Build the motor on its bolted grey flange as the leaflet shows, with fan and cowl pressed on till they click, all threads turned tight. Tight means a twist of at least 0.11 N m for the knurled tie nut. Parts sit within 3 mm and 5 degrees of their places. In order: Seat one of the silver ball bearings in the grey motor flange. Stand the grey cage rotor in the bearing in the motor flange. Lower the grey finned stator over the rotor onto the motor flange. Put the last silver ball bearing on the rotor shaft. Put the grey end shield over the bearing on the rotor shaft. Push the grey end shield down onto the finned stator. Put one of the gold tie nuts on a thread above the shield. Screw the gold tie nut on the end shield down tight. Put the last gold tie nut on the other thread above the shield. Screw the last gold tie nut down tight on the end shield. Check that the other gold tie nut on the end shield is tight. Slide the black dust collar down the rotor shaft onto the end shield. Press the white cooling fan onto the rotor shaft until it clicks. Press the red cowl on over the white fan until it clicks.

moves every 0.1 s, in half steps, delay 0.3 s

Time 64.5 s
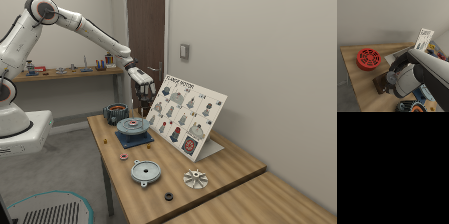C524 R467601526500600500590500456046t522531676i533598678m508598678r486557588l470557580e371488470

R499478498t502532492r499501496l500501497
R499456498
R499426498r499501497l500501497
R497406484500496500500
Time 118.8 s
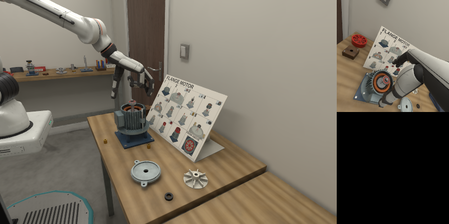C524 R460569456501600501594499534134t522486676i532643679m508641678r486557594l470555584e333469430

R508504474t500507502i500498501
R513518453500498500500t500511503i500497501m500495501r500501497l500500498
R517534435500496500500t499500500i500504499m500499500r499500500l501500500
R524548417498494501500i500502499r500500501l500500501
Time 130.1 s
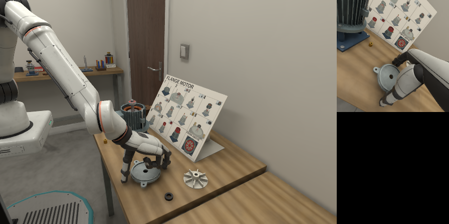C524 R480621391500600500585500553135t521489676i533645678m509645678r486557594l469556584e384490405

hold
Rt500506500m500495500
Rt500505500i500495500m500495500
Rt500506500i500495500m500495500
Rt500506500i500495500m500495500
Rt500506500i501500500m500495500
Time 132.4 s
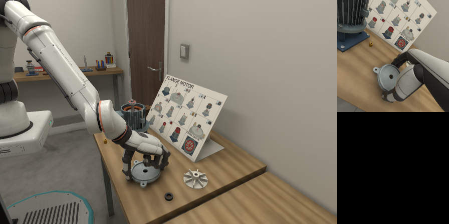C524 R480620391500600500585500553104t521506677i534632678m509632678r486559582l469559574e384489405

R492430520500540500500
R490432525499546498500
R490444527500544500500
R490456525500540500500
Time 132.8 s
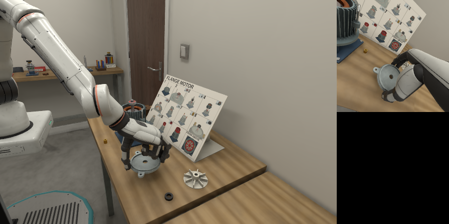C524 R480611393500600500590500543104t521506677i534632678m509632678r486560580l469559573e377484409

R493466522498534501500
R494472519498528501500
R493478517500524500500
R493478517500522500500
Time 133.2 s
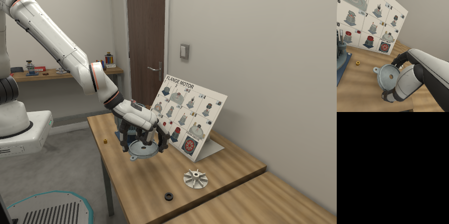C524 R478598398500600500600500507104t522506677i534632678m509632678r486560580l469559573e365476418

R493478517501524502500
R495480517501524502500
R495482515500522500500
R495482517500522500500
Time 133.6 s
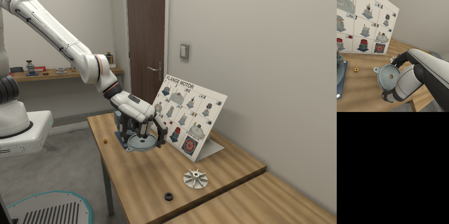C524 R477595401500600500600500490104t521506677i534632678m509632678r486560580l469559573e359474423

R493482517500524500500
R493480517500526500500
R492480520500530500500
R493480522500534500500
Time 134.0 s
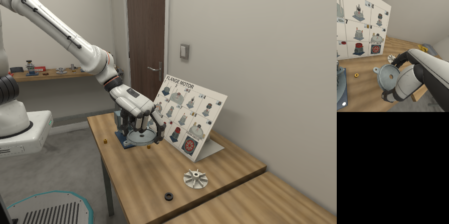C524 R476591405500600500596500471104t522506677i534632678m509632678r486560580l469559573e356472426

R492478526500538500500
R490474533501546502500
R488470538501554502500
R487472541499556503500
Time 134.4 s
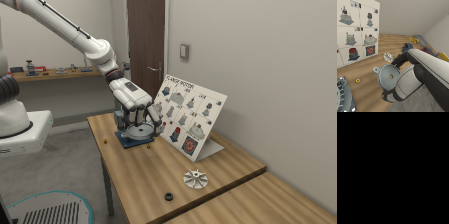C524 R474587410500600500586500449104t521506677i534632678m509632678r486560580l469559573e353472428

R487474541499556503500
R487474541501556502500
R487474541501556502500
R485476541501556504500
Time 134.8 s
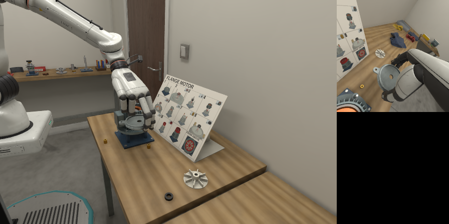C524 R472581417501600500559499419104t521506677i534632678m509632678r486560580l469559573e354472432

R485476543503556503500
R485474543503554503500
R485474543503554503500t500526499r499501499
R484474544503554503500
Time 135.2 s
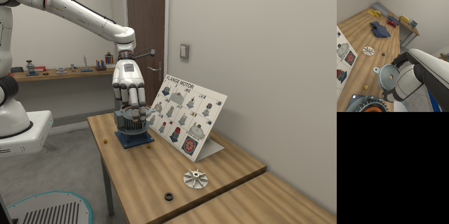C524 R469575426501600499520499402104t521506677i534632678m509632678r486560580l469559573e361474436

R482474546503554503500
R483474548503554503500
R482474553503554503500
R480478558503552503500
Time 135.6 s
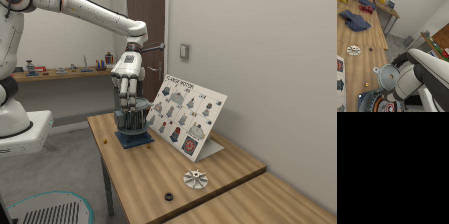C524 R467569435502600499479499402104t521506677i534632678m509632678r485561579l469559573e370478441

R481482560503546503500
R481490560503540503500
R482504551503532503500
R486520539503522503500
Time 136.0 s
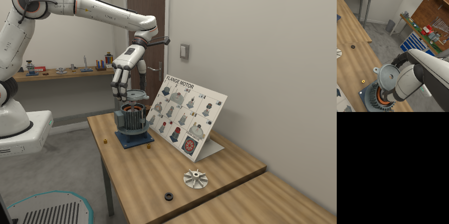C524 R463564447501600498442499418104t521506677i534632678m509632678r485561579l469559573e379483445

R491528524505512502500
R494526513
R495518504
R496508501502500499500
